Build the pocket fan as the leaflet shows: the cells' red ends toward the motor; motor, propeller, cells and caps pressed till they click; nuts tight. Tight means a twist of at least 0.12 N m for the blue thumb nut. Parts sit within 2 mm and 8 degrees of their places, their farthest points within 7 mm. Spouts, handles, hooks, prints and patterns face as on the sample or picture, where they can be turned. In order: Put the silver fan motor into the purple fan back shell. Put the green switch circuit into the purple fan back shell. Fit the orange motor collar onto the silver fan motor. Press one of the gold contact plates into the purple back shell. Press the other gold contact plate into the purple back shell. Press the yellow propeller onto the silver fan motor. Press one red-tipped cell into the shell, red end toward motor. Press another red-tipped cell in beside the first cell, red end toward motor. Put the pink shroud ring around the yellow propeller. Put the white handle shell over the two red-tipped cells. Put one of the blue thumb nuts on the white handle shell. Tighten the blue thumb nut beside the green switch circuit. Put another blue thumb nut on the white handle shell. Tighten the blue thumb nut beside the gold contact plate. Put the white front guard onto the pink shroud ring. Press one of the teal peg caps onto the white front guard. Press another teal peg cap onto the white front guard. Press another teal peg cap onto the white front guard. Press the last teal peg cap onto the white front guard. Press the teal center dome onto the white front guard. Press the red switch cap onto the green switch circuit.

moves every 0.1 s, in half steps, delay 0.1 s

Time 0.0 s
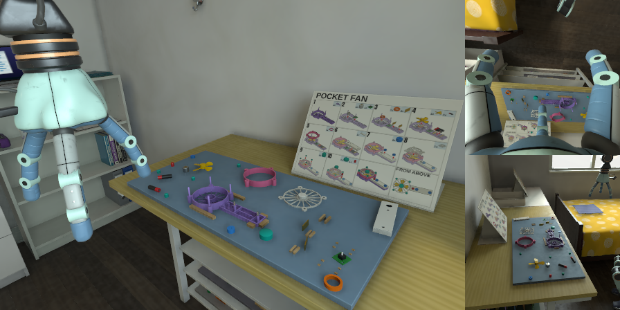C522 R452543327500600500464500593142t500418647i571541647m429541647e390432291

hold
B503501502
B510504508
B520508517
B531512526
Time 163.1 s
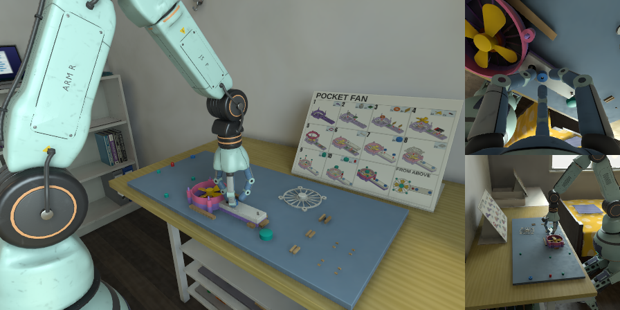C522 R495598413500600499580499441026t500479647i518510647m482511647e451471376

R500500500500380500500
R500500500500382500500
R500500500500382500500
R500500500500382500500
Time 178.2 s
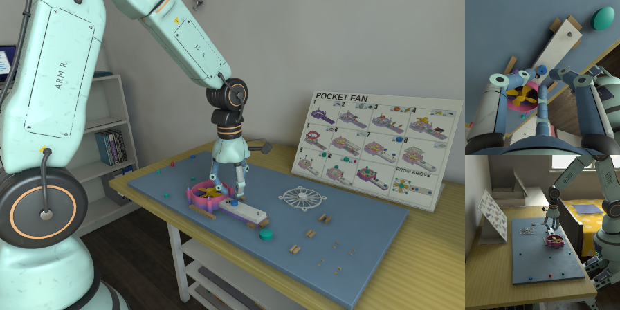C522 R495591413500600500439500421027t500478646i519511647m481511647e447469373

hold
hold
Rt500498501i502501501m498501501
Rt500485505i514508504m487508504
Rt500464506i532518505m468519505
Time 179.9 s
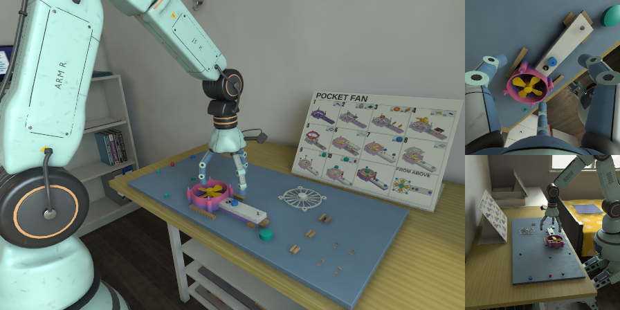C522 R492587421500600500447500415121t500431647i559534647m440535647e446469374

R453514612501438502500t500505500i490494500m509495500
R451514612501430502500t500506500i490494500m509495500
R451516612503426501500t500507500i490494500m509495500
R453516612503422501500t500508499i490494498m509495499
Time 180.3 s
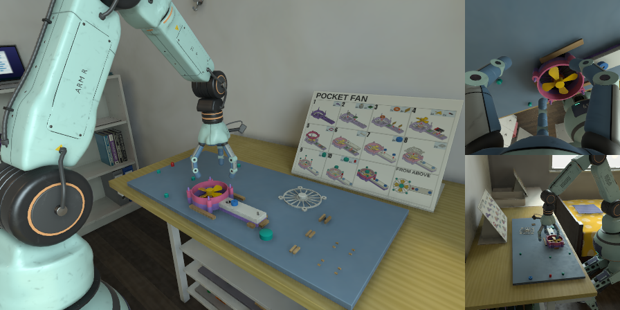C522 R482590446500600498491498400099t500438647i547527647m451528647e448475387

R453516612503420501500t500509500i490494494m509494498
R452516614503418501500t500509500i490494490m510494494
R453516613503420501500t500509500i489494488m510494490
R453516612503420501500t500511495i490494491m511494488
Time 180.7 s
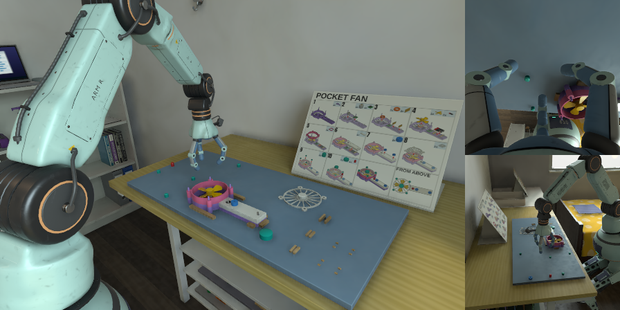C522 R472594470500600499549499413073t500449647i534519641m463521645e448484402

R454516611503424501500t500512491i490495495m510494491
R453516613503430501500t500512489i493496499m509495496
R456516610503438501500t500512491m507496499
R458516601502448499500t500509494
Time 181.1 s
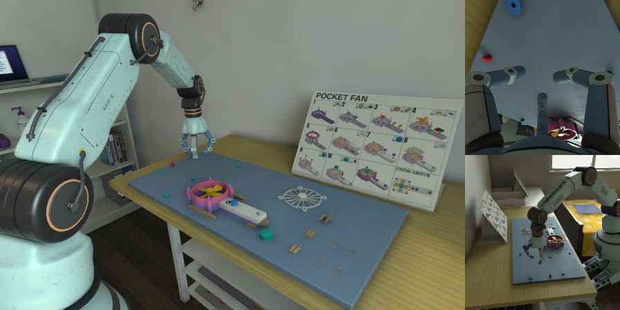C522 R463596492500600499585500448047t500462640i523514633m474515633e444500419

R462516588502460499500t500507497
R472516564501474502500t500505499
R484514541501488502500t500502501
R493512520503496501500t500496501i495497497m506497497
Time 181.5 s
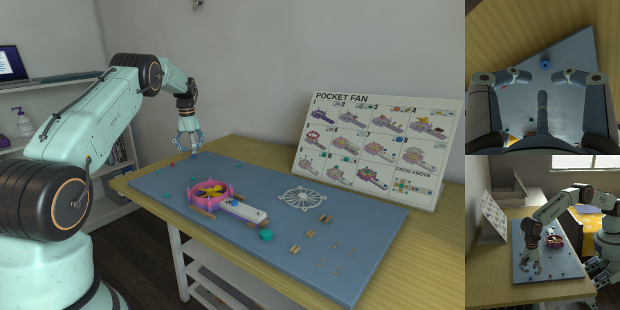C522 R454600514500600499599500483033t500474633i520512633m480512633e440519431

R498510508t500502500i500500499m500500499
R501506502t500503499i501500500m499500500
hold
Rm499501501
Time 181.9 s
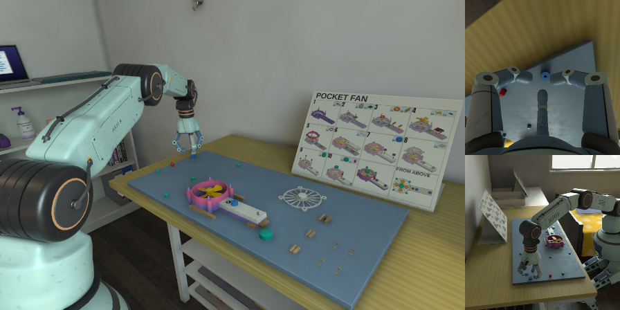C522 R453602517500600500599500485029t500475633i519511632m481511632e439524433

hold
hold
R505510502
R508518502
R506518503
